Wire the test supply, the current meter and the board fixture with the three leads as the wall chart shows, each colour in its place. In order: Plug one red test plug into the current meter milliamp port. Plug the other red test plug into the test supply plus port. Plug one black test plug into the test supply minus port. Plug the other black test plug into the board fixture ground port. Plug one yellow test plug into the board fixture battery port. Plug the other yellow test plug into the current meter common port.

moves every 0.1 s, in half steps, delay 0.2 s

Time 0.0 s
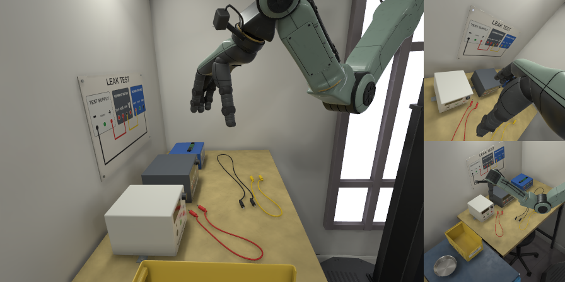C518 R495521380487599502444491582116t519487648i527625649m505626650r484626645e582516395

hold
Rm500498500
Ri497500500m500477498r500488501
Ri495500500m501448482r500451492
Ri493500499m502435455r502429465
Rm502452449r503438437
Rm502478463r503470444
Rm501495485r501494468
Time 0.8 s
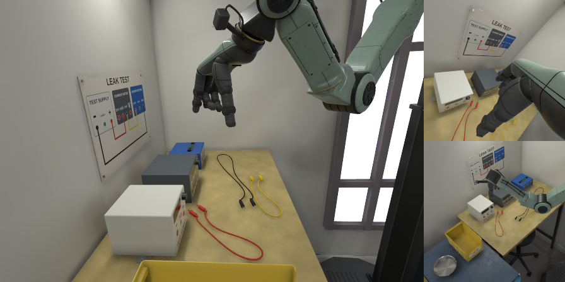C518 R495521380487599502444491583087t519487648i521623649m506564620r484564626e582516395

Rm501498492
Ri499500500m500500494
R492504504499500502500t500503501i500497500
R479512513496500502500t500507501i500494500
R484532530495502504500t500510501i500491500
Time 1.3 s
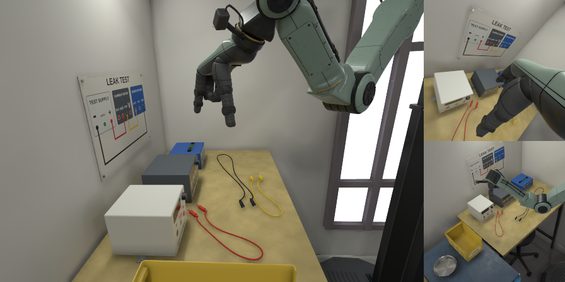C518 R495522380487599502444491582081t520487647i520620650m508553591r486548580e582516395

R504558551491502506500t500511501i500491500
R525572563487502508500t500511500i500490500
R541572561485502512500t500511500i500489498
R554568556487504513500t500510500i500489492
R562566552488504511500t500508497i501489486
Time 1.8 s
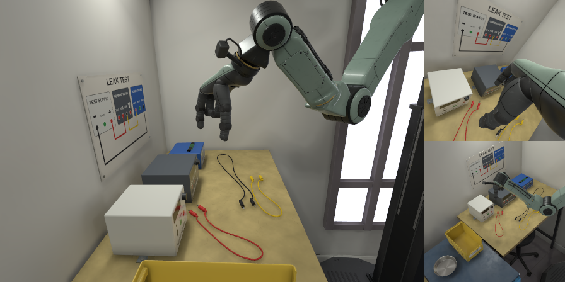C518 R496537393480598493446495584056t520504649i520604650m508553590r486548580e591529408

R566562545489504509500t500509491i502491483
R569552537490504508500t501510485i502491488
R560536526493504507500t502510482i502491494
R543518512t502509488i501491499
R523506501t501509494i500497500
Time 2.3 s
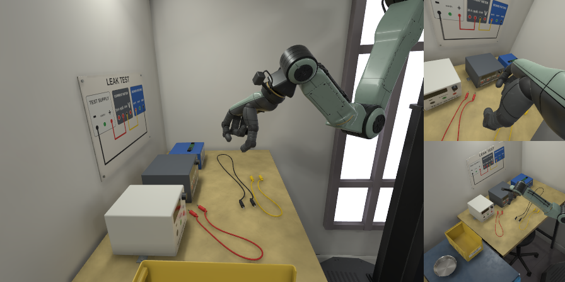C518 R512551403471594484449500586034t521518638i522588631m508553590r486548580e611542421

R508502498498500499500t500507499
R498502499t500502500i501496498m500500499r500500498
Rt500495500i501498500m500499500r500500499
Rt500498499i500498500
Rt500503500m500500501r500500501
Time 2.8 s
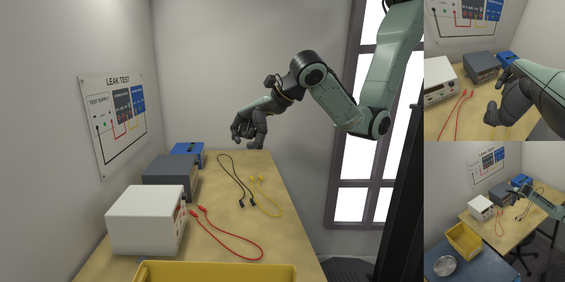C518 R516553404470594482450500586021t522527629i523580630m508553589r486548579e618545424

R500504500t500505500
R500514500t500505500e498514499
R500526500t501504498i501496498m500500499r500500499e498528499
R500536500t501508497i502491497m500499496r500500496e498538499
R500546500t500499500i500501500m500500499r501500500e502542501
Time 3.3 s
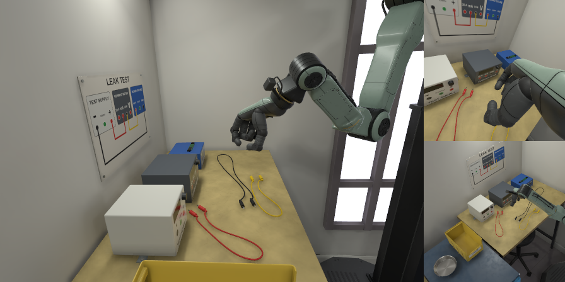C518 R517555404471594482450500586018t522530629i523581630m508552590r486548580e618546424

R500552500t499499501m500500501r500500501e504544501
R500546500t499497502e502542501
R502544501e502540501
R502538501e500540500
R500540500e500540500
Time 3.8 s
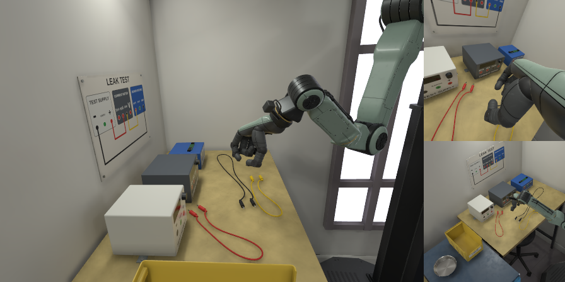C518 R516569404470594482450500586016t522532629i523581630m508552589r486548579e619559424

R500538500e498538499
R500538500e498538499
R500538500e498540499
R500540500e498540499
R500540500e498540499
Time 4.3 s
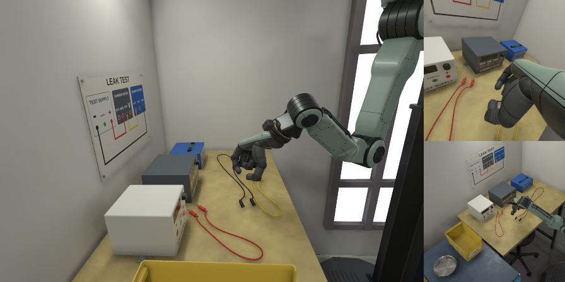C518 R516579404470594482450500586016t522532629i523581630m508552589r486548579e619568424

R500540500e498540499
R500534500e497540498
R500524500e493534496
R500510500e495518497
hold
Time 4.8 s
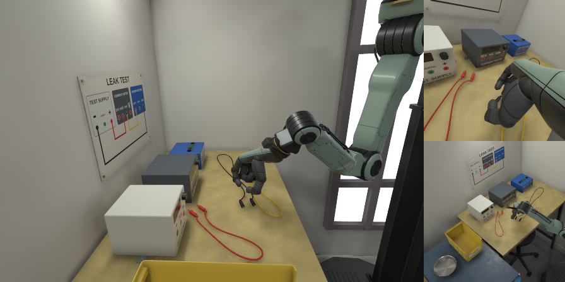C518 R516589404470594482450500586016t522532629i523581630m508552589r486548579e618580424

hold
hold
hold
R489504502500506500500t500499500
R477506506500516500500
R461508507498528499500
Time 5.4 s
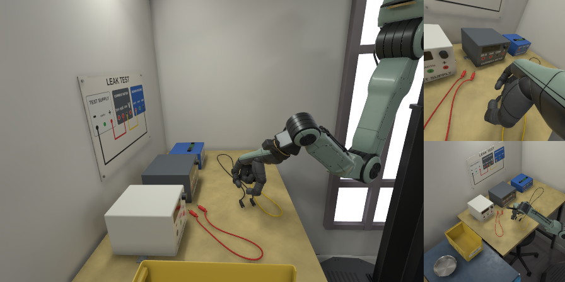C518 R516590404470594482450500586016t522532629i523581630m508552589r486548579e618582424

R450512510497538498500
R447516510497542498500
R448518508496544499500
R450520510497546501500
R453526509497546501500
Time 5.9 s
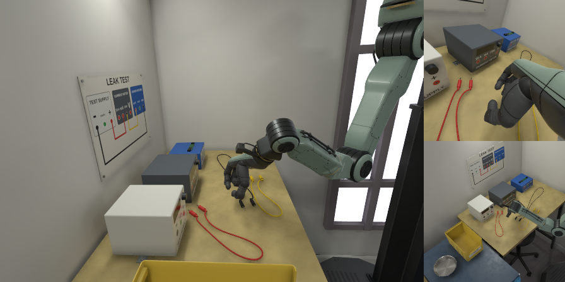C518 R505593406468594489476503597017t522531629i523581630m508552590r486548579e605577418

R457530507496540499500
R464532507496534499500
R474528506497524501500
R485518504499512502500
R494508501499504502500
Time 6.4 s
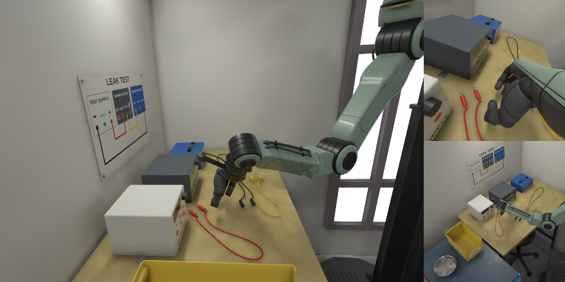C518 R492602409465594500519506598017t522531629i523581630m508552590r486548579e586564412

hold
R500500500
hold
R497502501t500501500i500499501
R482508502500506500500t500503499i500498500m500500499
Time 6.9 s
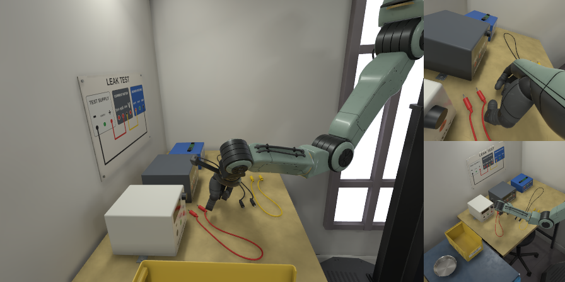C518 R490603409465594501522507597017t522531629i523581630m508552590r486548579e585564412

R466514504500510500500t500501500i500499500m500501500
R465526505500510500500
R475534505500510500500m500500501
R489528502
R498516499
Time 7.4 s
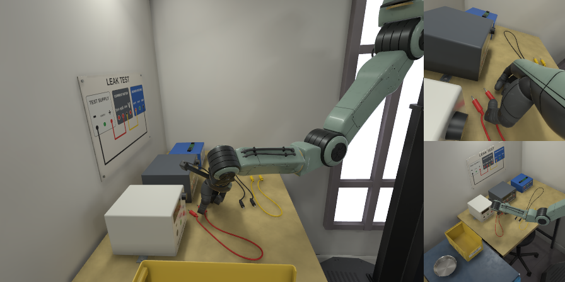C518 R484608410465594504529507595015t522532629i523580630m508553589r486548579e579558410

hold
hold
hold
Rt501502500i500499501
R500504500t500505500i500496501
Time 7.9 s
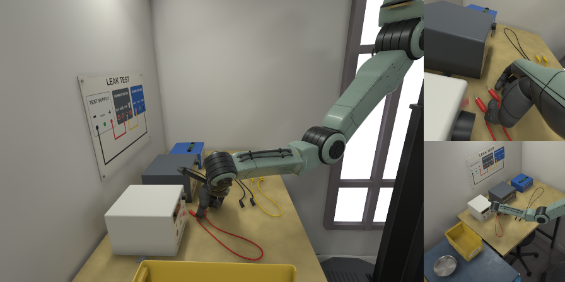C518 R483611411465594504530507595015t522532629i523580630m508552590r486548579e577556410

hold
Ri500495501
Rt500502500i500495500
Ri500495500
Rt500502500i500495500
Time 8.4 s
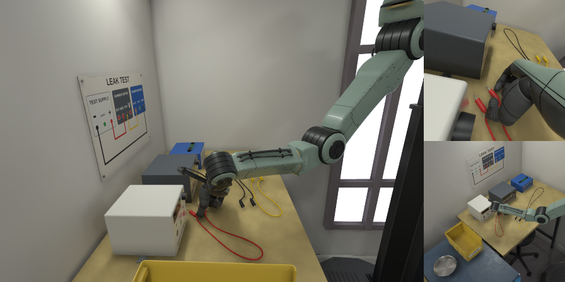C518 R483611411465594505530507595008t522537629i524576631m508552590r486548579e577556410

Rt500502500i500496501
R501504498t500503500i500496501
Rt500501499i500498499
Rt501506496i501493496m500500497r500500498
Rt502512493i503488493m500499496r500500496
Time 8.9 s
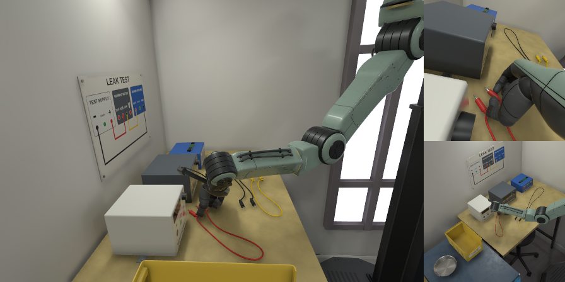C518 R483611411465593504530507595002t522540629i524569631m508552590r486548579e577557410

Rt502514493i503487493
R500496500t502511496i502490496m500500496r500500496
R501488503t501506499i500494498m500500496r500500497
R506472509500498500500t501505499i499495498m500500496r500500497
R513458516501496498500m500500496r500501497
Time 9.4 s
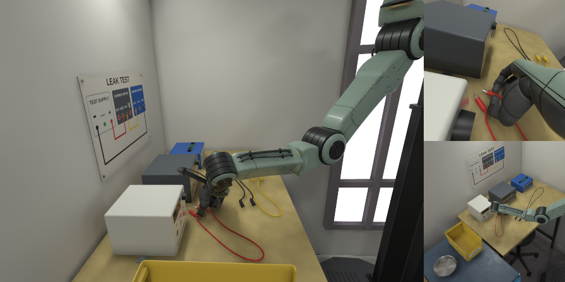C518 R483611410465594504530507595000t522543627i527567630m508552585r486549575e577557410

R524452536502492497500i500494497m500500496r500501497
R535452552505488496500t502508496i501492495m500500496r500501497
R540464569505486496500t502510495i501490494m500501497r500501497
R543476580506484495500t502512494i502489493
R530494581506486495500t503513494i503487492m500502498r500501498
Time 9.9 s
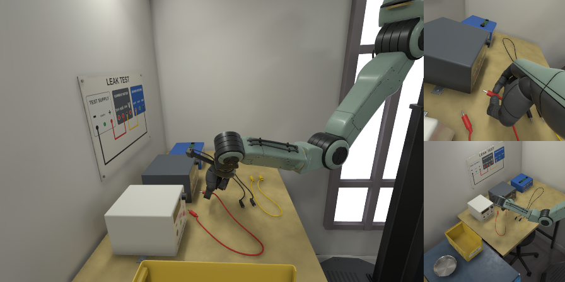C518 R491598422467594503521504598000t522542627i525567630m508552578r486550570e586566417

R512508576505488496500t503514494r500502499
R496516553504492498500t503516493i503485491
R486516524503496499500
R488510507t503514493
R494504501t502510496i501489494m500500499r500500499
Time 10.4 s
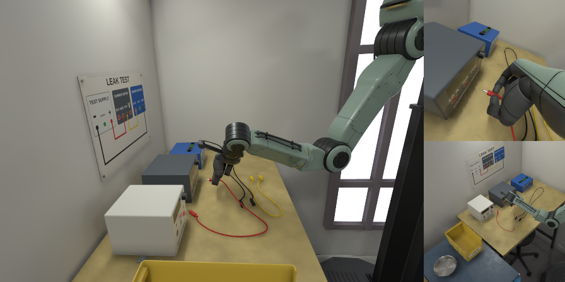C518 R494599438470595503512501599000t522543628i525567630m508554576r486552568e592571424

Rt501506498i500492496
hold
hold
R488498499t502506497
R473498501
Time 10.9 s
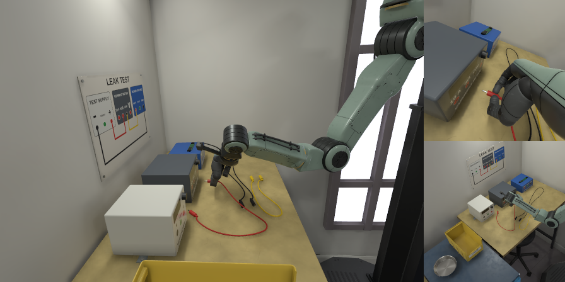C518 R492600438469595503511500599000t522543628i525567631m508554575r486552567e591571425

R467498502499498497500
R469498503
R476498503m500500501
R484500502
R489500502
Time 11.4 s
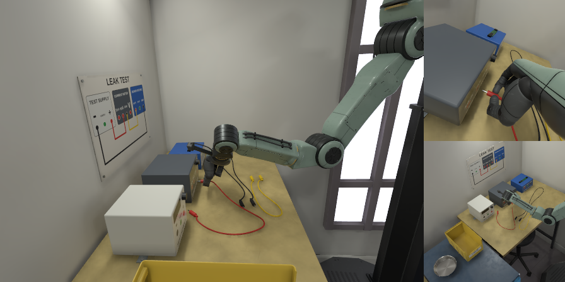C518 R485600439471596503511500599000t522542628i525566631m508554575r486552567e585567424

R489498502
R490500500
R493500500
hold
Rt502507497i502492495
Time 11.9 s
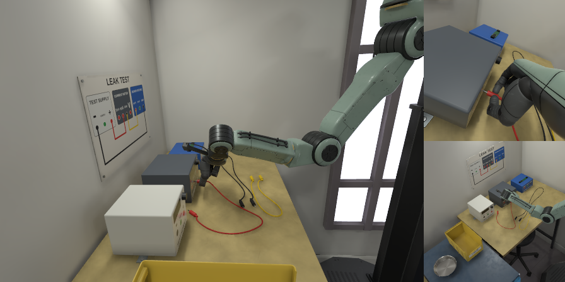C518 R482600439471596503511500599000t522542628i525566631m508554576r486552567e582565424

Rt502509496i502490494
Rt502507498i502493496
Rt502508497i502491495
Rt502510496i502489494
Rt503511495i502488492
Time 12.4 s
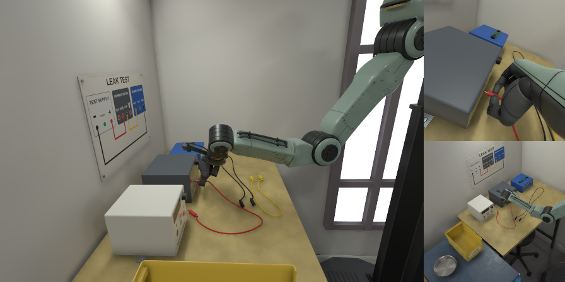C518 R482600439471596503511500599000t522543628i525567631m508554576r486552567e582564424

R496500499t503513494i502486491
R492500497t503509496i502490494m500500499
R485498497t502509496i500489493
R479498495t502511495i500487492
R482498498t503513494i502486491
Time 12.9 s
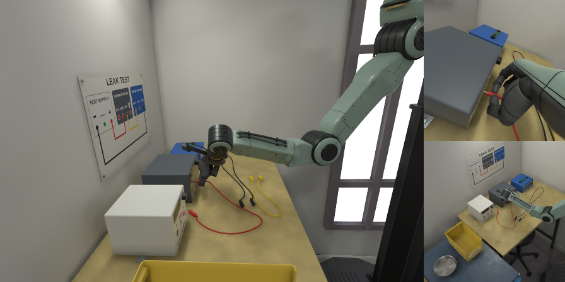C518 R481600439471596503511500599000t523543628i527567631m508554576r486552567e582564424

R485498497t504514493i503484490
R484496499t505515493i504484489m500500501
R484496499
R481496499
Rt503515492i503484490
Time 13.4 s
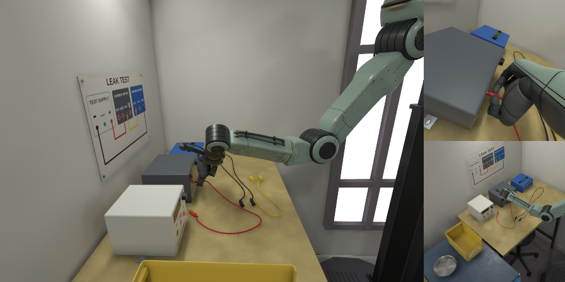C518 R480600439471596503511500599000t521543628i525567631m508554575r486552567e580562424

R484498499
R484498499
hold
hold
hold
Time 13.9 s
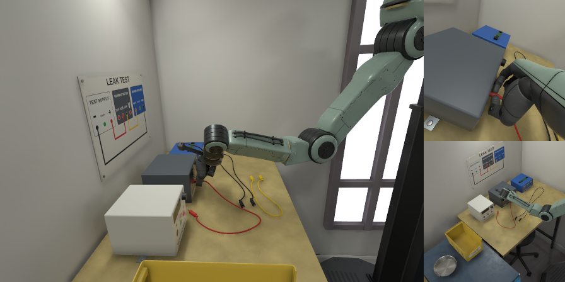C518 R479600439471596503511500599000t520544628i527567631m508554576r486552567e579562424

hold
hold
R495498497
R501498496
R503498495
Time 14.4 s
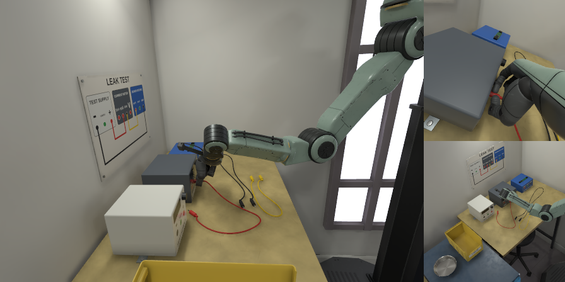C518 R479600439471596503511500599000t520544628i527567631m508554576r486552567e579562424

R505498496
hold
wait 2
Rt502508496i500491495
Rt500501500i500499500
Rt500499500i500501500
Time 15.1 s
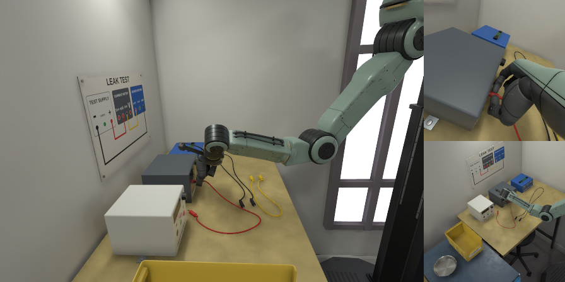C518 R479600439471596503511500599000t521544628i527567632m508554576r486552567e580562424

Rt500499500
Rt500498499i500501499
Rt500498500
Rt500495500i500505499m500500501r500500501
R498500499t500492502i499510499m500499506r500498506
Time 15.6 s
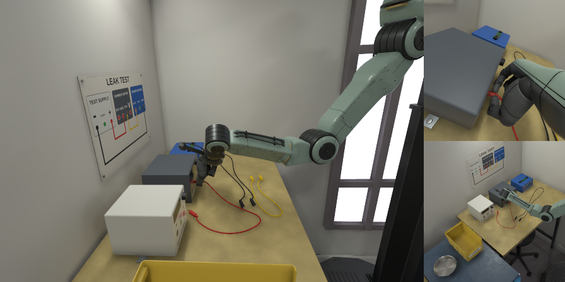C518 R479600439471596503511500599001t521542628i527569632m508554576r486552567e580563424

Rt501489502i497513499m500498509
Rt501490501i497511500m500498509r500499506
Rt501492501i497507500m500500507r500499506
Rt500496499m500501505r500499506
Rt500499499r500498505
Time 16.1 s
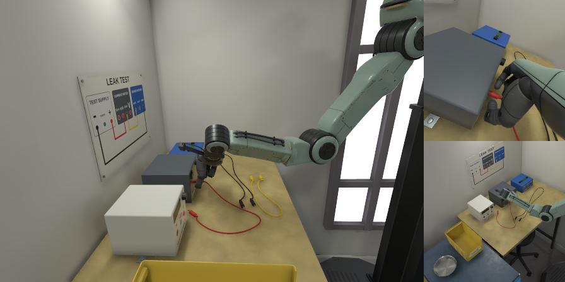C518 R479600439471596503511500599019t522530630i524583631m508552585r486550573e580562424

Rr500499503
hold
R503498499
R506496499
R508496498
R517490492
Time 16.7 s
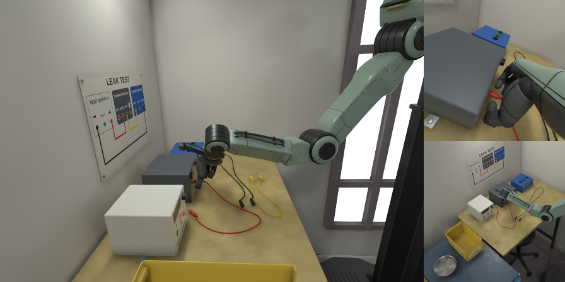C518 R479600439471596503511500599023t522528629i523585631m508553589r486548580e580563424

R528478480502498501500
R534472458503498502500
R532476428505498503500
R522490406505496503500
R506504398507496504500
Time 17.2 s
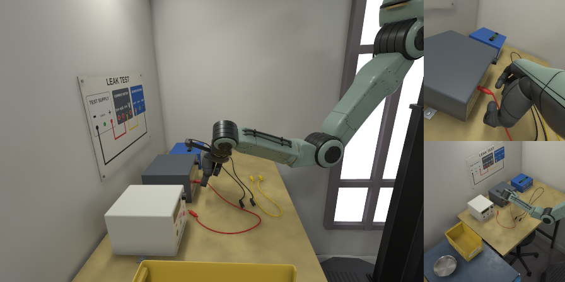C518 R485595434469595504509499600023t522528629i523585631m508553589r486548580e584566422

R492520405507498504500
R481536417505496503500
R479540442
R481534470500498500500
R487522491499498502500
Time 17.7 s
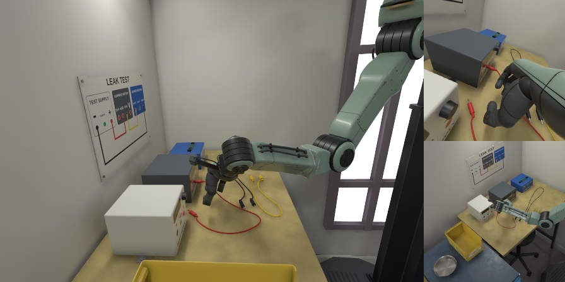C518 R486599407465593509506493600023t522528629i523585631m508553589r486548580e584561408

R496510499
hold
hold
R480506501
R462514503
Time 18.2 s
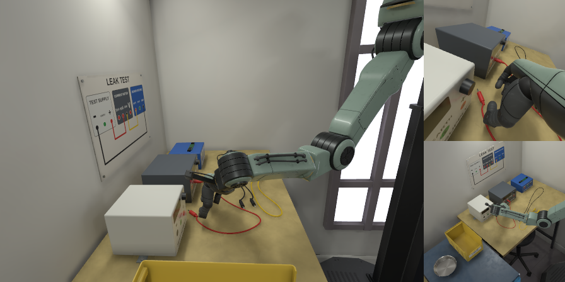C518 R483603405464593508505493600023t522528629i523585631m508553589r486548580e583560407

R462524503
R472532503500500500500
R484528502
R497518501
hold
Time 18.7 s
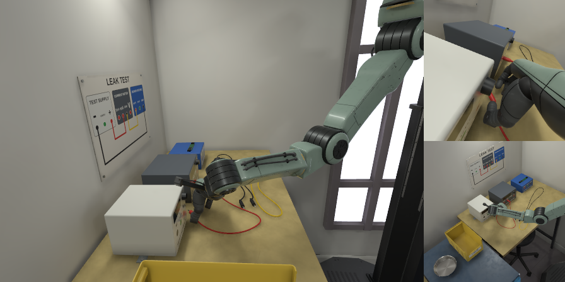C518 R475609405465593509506493600023t522528629i523585631m508553589r486548580e576553405

R500506500
hold
R500504500
Rt500501501i500498500
R502502501t500504501i501494500
R502500501t500508501i501491500
